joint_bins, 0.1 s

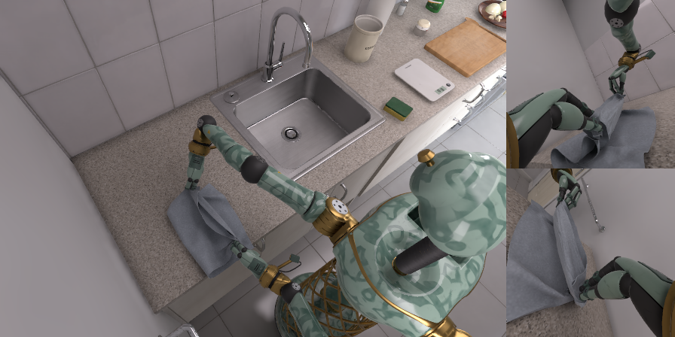R joints 120 57 -78 40 -87 106 42, 294 -538 992, 30 -5 -95, 69 70 19, 0, tips 12 34 106, 19 42 106, 3 41 106. L joints 82 -21 65 82 -33 38 -31, 283 -309 968, 0 -81 -59, -50 51 -70, 0, tips 14 -34 106, 17 -46 107, 4 -42 107. Torso joints 683. Camera 453 -81 1867, -35 -39 -85, -80 60 5

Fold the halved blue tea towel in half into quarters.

127 128 129 128 128 127 128 1 128 128 128 128 128 128 128 128 128 129 127 127 128 129 129 126 0 128 128 128 128 128 128 128 128 128 128
